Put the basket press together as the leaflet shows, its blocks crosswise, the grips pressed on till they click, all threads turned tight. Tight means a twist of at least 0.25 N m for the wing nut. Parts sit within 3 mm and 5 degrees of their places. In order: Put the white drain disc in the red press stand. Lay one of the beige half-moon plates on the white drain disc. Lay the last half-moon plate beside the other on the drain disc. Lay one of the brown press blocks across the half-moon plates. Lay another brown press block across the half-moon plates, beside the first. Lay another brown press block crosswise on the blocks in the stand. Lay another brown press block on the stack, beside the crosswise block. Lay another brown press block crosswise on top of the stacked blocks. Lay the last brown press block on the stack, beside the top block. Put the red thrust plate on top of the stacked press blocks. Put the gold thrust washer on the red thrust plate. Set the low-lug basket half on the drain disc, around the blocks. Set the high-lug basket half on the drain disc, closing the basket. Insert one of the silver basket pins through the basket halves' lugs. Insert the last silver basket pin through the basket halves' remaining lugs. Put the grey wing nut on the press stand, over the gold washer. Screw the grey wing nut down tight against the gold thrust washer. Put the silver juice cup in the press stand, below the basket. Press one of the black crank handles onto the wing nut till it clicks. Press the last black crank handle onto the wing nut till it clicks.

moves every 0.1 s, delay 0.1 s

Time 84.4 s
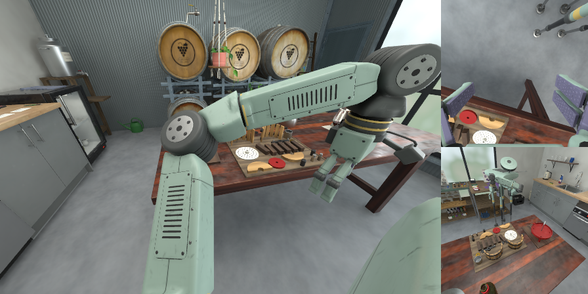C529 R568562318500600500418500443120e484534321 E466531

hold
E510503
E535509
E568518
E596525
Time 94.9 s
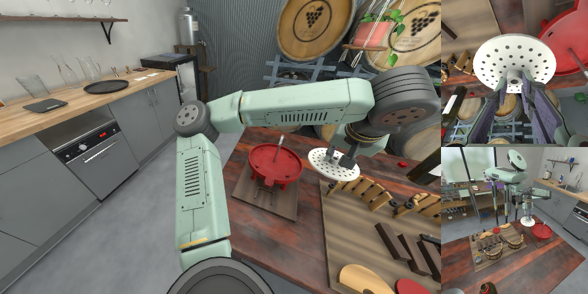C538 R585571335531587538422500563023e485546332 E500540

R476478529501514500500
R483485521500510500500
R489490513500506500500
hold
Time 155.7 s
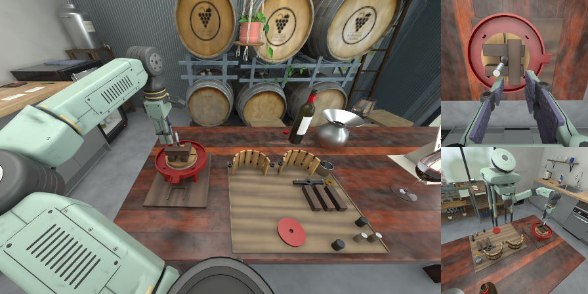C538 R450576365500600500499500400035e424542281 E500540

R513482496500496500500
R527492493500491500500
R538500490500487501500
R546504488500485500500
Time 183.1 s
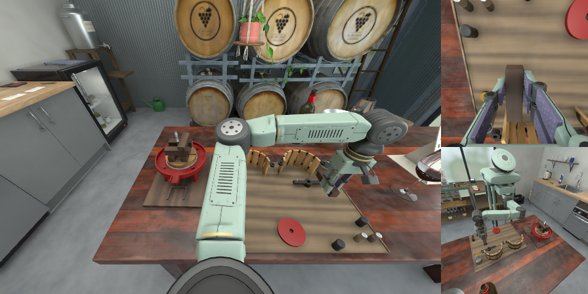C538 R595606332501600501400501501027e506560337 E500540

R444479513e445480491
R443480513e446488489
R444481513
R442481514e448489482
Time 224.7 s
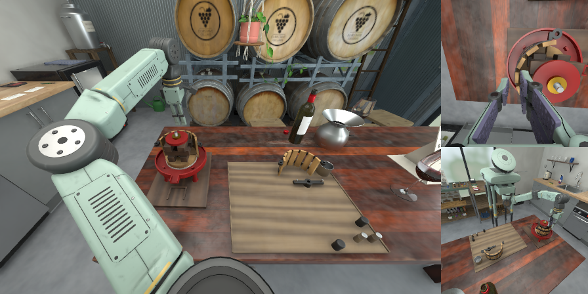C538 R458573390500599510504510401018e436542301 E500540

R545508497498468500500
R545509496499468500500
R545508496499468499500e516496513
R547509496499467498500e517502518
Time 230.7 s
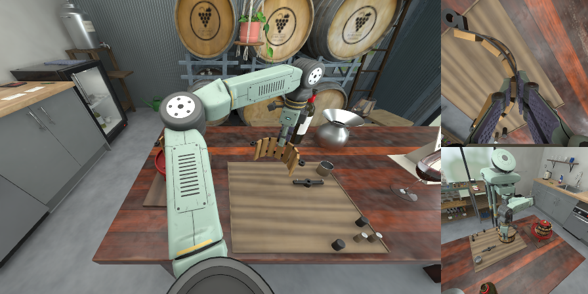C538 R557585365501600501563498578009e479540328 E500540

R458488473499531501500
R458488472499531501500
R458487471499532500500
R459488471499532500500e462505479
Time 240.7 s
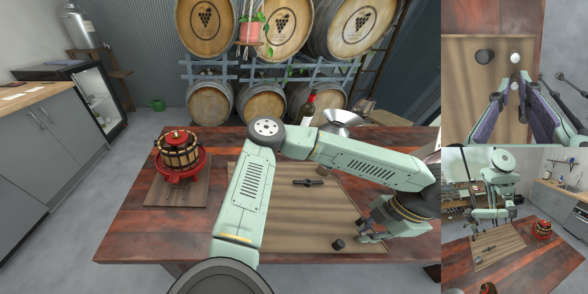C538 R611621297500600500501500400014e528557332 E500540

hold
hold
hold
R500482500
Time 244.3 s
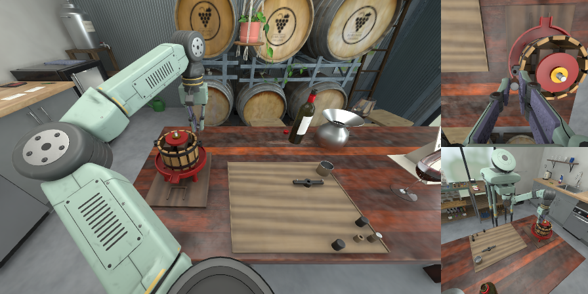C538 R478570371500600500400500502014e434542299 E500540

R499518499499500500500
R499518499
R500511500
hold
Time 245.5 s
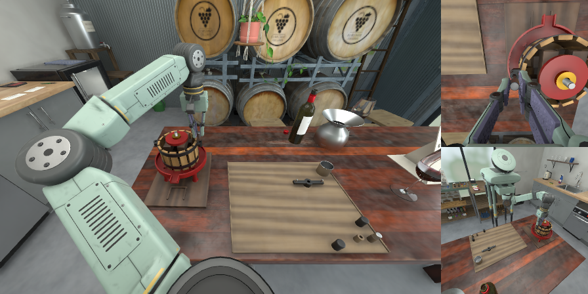C538 R478577371500600499400500502014e432545299 E500540

R500505500
R500505500
R500505500
R500505500
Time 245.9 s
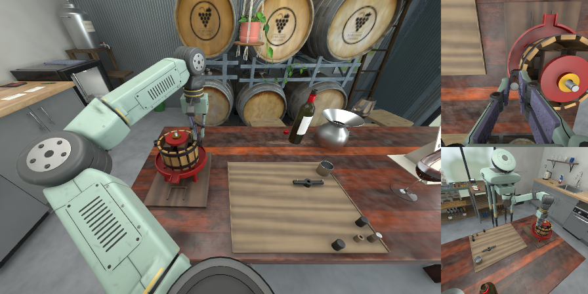C538 R478579371500600499400500502014e432547299 E500540

R500505500
R500505500
R500505500
R499505500
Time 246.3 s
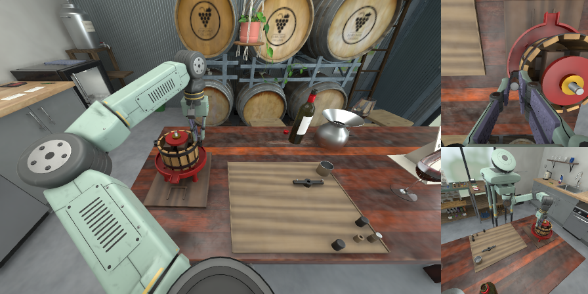C538 R478581371500600499400500502014e431548299 E500540

R499505500
R500505500
R500505500
R500503500
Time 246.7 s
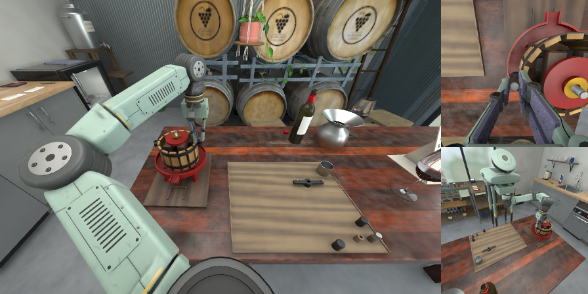C538 R478584371500600499400500502014e430549298 E500540

R500501500
R500500500
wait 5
R500500500500500500511
hold
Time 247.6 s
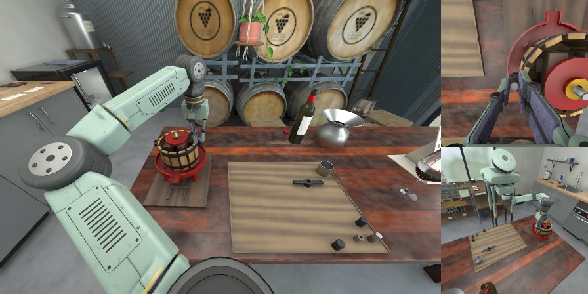C538 R478584371500600499400500502014e430549298 E500540

hold
hold
R500495500
R500485500
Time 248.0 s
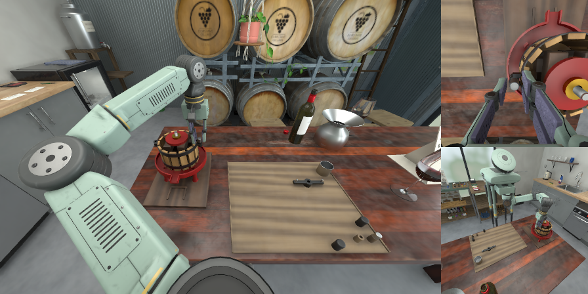C538 R478584371500600499400500502025e430549298 E500540

R500474500500500500507
R500466500
R500471500
R500486500
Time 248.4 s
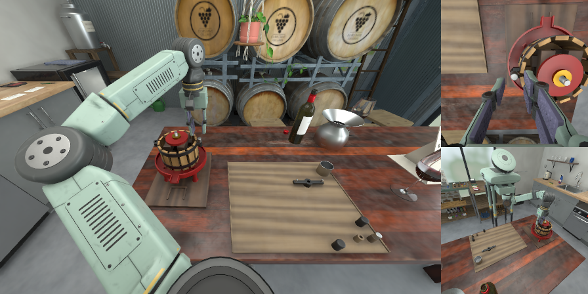C538 R478572371500600500400500502032e433544299 E500540

hold
hold
hold
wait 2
B500500495
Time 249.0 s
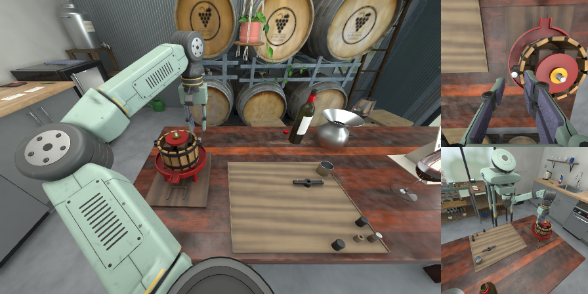C538 R478571371500600499400500502032e434543299 E500540

B501500482
B503500464
B504500450
B505500444
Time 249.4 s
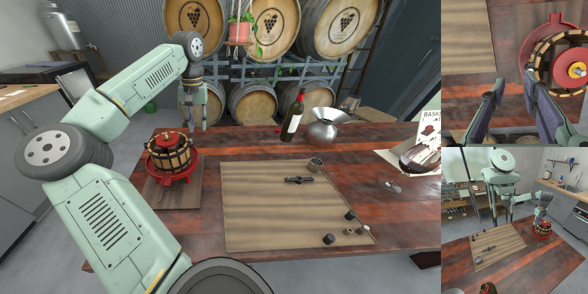C538 R478571371500600500400500502032e432543297 E500540

B504500448
B503500459
B501500476
hold
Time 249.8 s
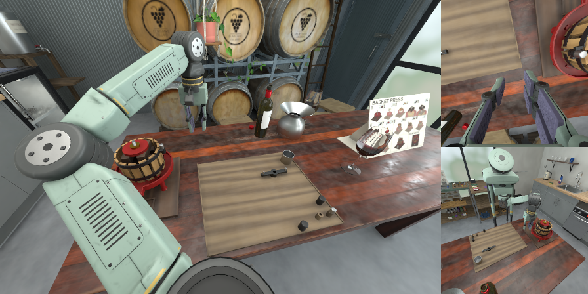C539 R478571371500600499400500502032e433543298 E500540

hold
hold
hold
hold
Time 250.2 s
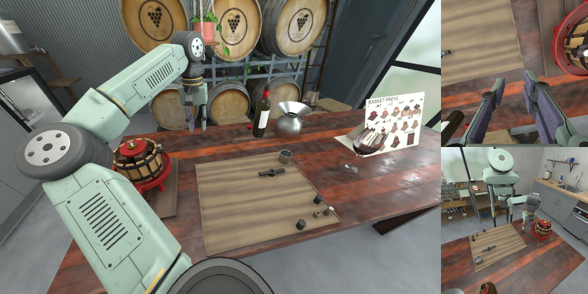C538 R478571371500600499400500502032e434543299 E500540

R523507490500496500500
R547514480500492500500
R558517476500490500500
R557516475500489500500
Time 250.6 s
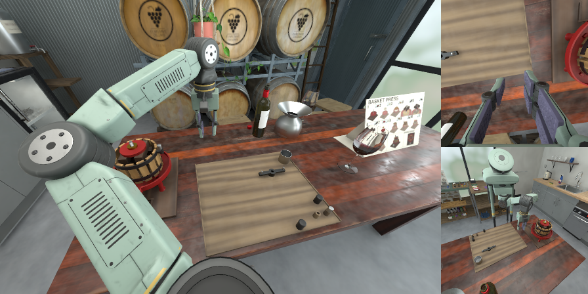C538 R490574366500600500400500495032e434543300 E500540

R558517474500490500500
R558517474500490500500e517490512
R556517475499490499500
R556517474499489499500e523503524
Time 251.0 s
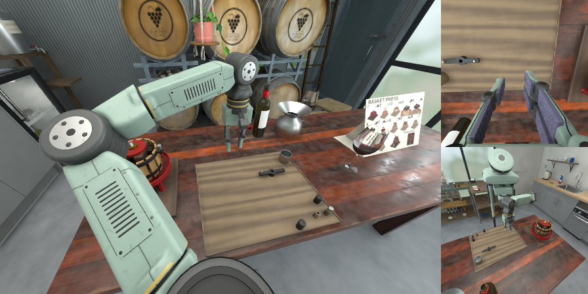C538 R514582355499600500402499480032e440539305 E500540

R558517474500489499500e526507527
R558517475500490499500e531509529
R557517474500490499500e536509529
R556517474499490499500e539504526
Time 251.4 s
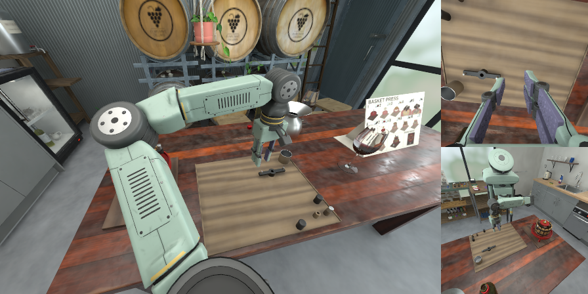C538 R539589344499600500406499465032e452540315 E500540

R556517475500490499500e542508526
R556516475500489500500e547510525
R557518474500489500500
R556517475500490499500e552508518
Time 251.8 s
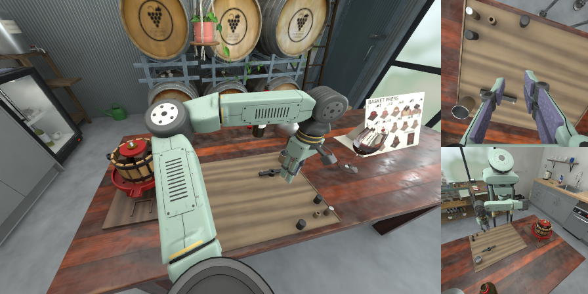C538 R563596334499600500413499450032e471544327 E500540

R557516474500490499500e555514517
R555516476500490499500e555511511
R549515478500491499500
R543513481500492499500
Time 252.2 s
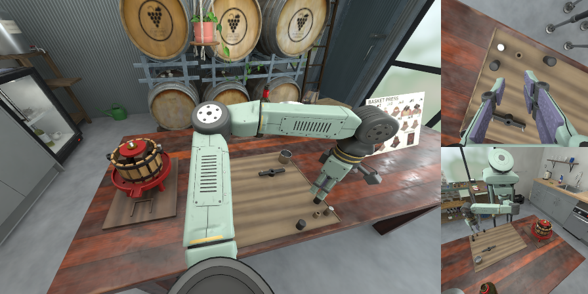C539 R586603323499600500421499438032e494547333 E500540

R530509487500494499500
R520506492500496499500
R509502497
hold
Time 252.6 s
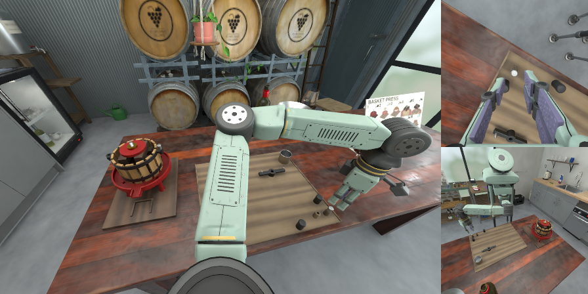C538 R598607318500600499426499432032e508548334 E500540

R500500501
hold
R500502500
R499514500
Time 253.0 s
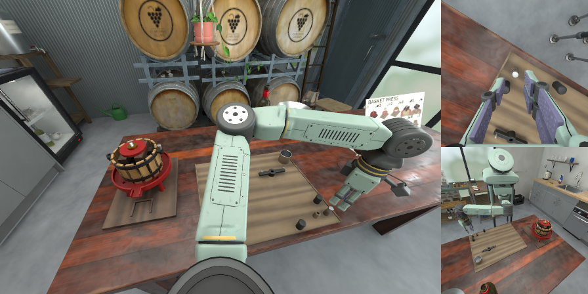C538 R598607318500600500426500432032e509548334 E500540

R499526500
R499528500
R499523500
R500516500
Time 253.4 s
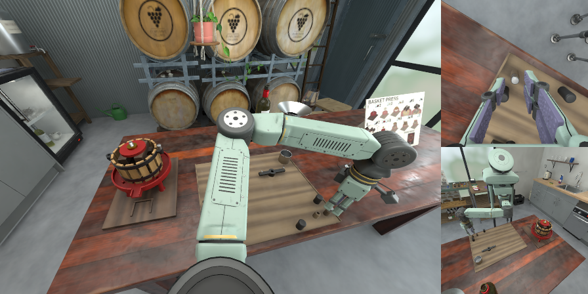C539 R598617318500600499426500432032e509552335 E500540

R500512500
hold
R500501500
hold
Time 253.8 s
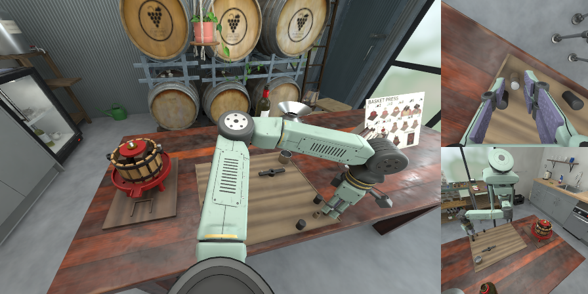C538 R598621318500600499426500432032e509555336 E500540

R500500500501500500474
hold
R500500500
hold
hold
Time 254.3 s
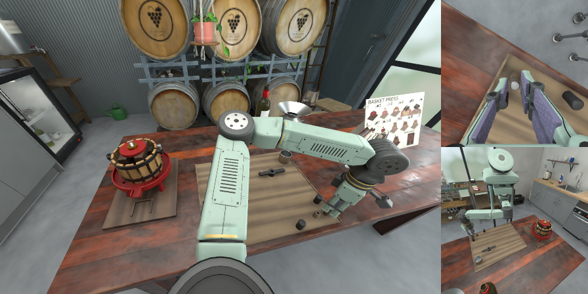C538 R598621318500600500426500432018e509554335 E500540

hold
hold
hold
hold
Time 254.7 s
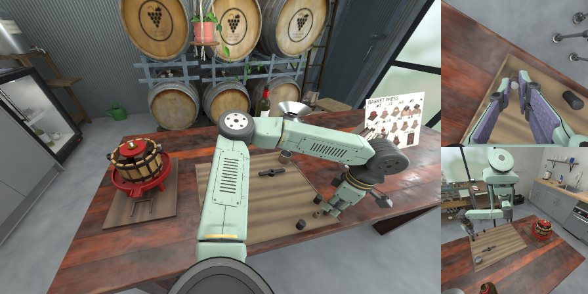C538 R598621318500600500426500432013e509554335 E500540

hold
R500482500
R497465501
R480460504501500499500
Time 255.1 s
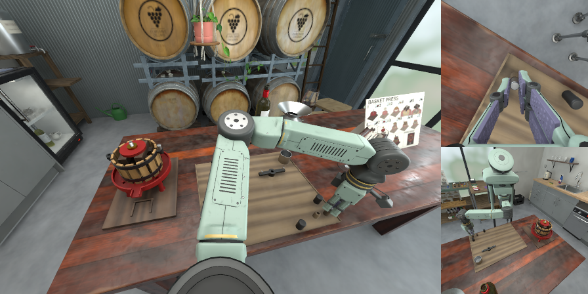C539 R598618318500600500426500432013e509553335 E500540

R460467507502501498500
R447474510503501497500
R443480510503501497500
R439483511504501498500
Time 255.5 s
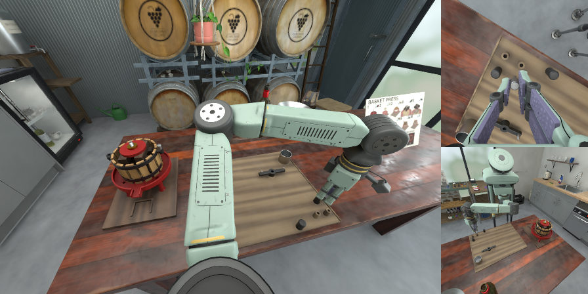C538 R584604321504600504426505433013e493546333 E500540

R439484511504501498500
R439484511504501499500
R438483511504501500500
R439483510504501501500
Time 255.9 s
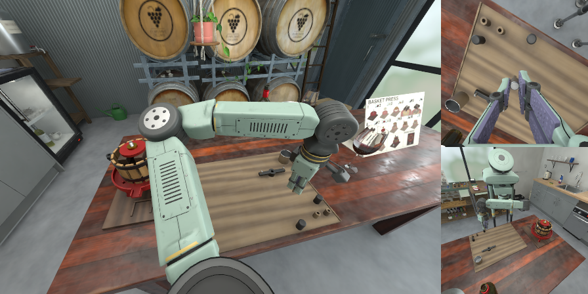C538 R558596325508599510425513435013e464546325 E500540

R440483510504501502500
R439483511504500502500
R440484511504500503500
R439484511503501504500e460499454
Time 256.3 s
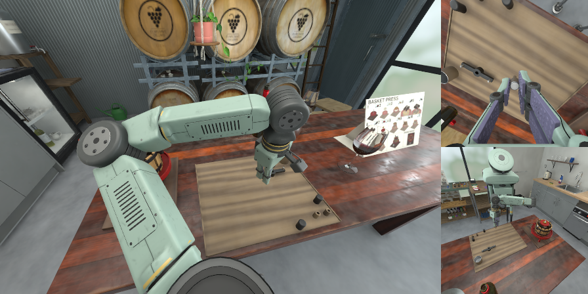C538 R532589329507598516425516436013e440550310 E500540

R438483511502501505500e464494450
R438482511502500505500e469489446
R440483511501500504500e476492450
R440483511500500504500e481490450
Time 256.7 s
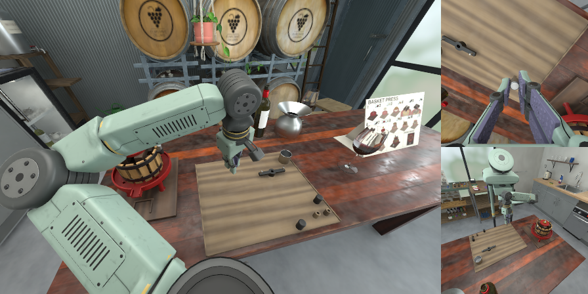C538 R506582334502598520423514438013e425549290 E500540

R439483510499501505500e485495458
R439484510499501505500e491491461
R440484511499500504500e494490465
R439483511498500503500e495497475
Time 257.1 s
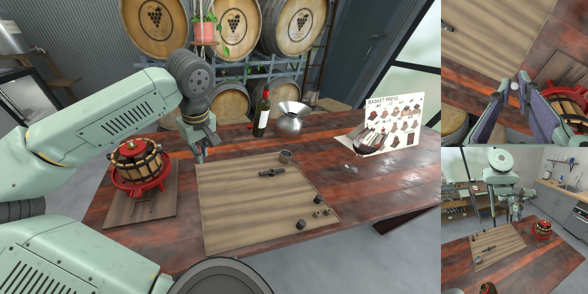C538 R481575338497598519422509439013e418546271 E500540

R440483510497501503500e499493480
R440484510496501502500e502487482
R440483510496500502500e502490489
R440483511496500501500e502496499
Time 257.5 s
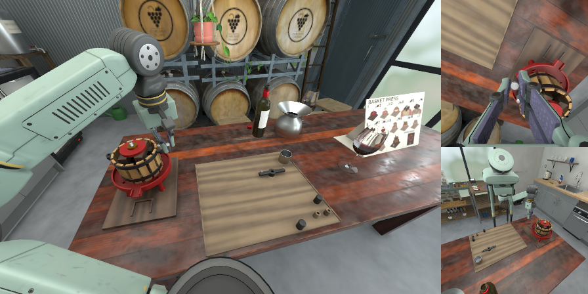C538 R455567342494599514421504439013e418543260 E500540

R438484512496501500500
R439488511496501500500
R438492511496501500500e503497512
R440502511495501499500e506491510
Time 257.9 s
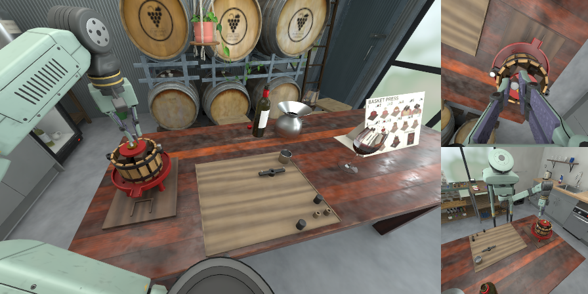C538 R429560346495600508420501440013e418542262 E500540

R443512511496501498500e505495513
R449520509497500499500
R460523508498500499500
R472519506498501500500
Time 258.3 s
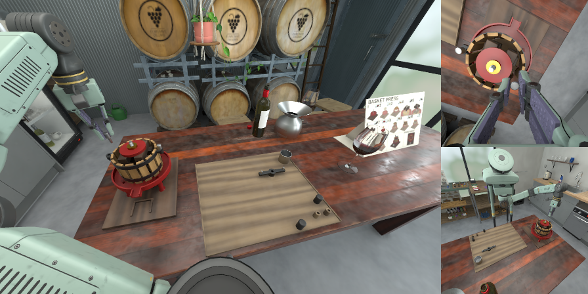C538 R405564349499600502420500441013e420541267 E500540

R482514504499501500500
R491507503
hold
hold
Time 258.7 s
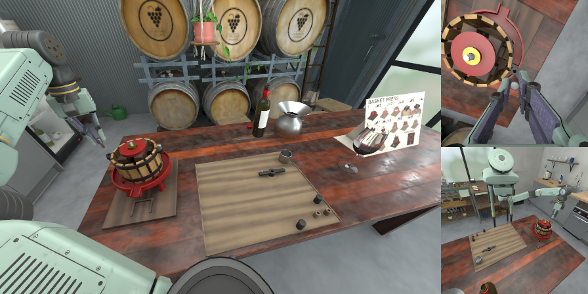C538 R396570351500600500419500441013e419544271 E500540

hold
R501510499
R502519499
R501518499
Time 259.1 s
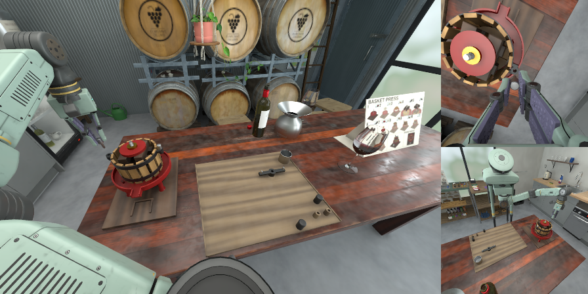C538 R396571351500600500419500441013e419545270 E500540

R500511500
hold
hold
R500500500
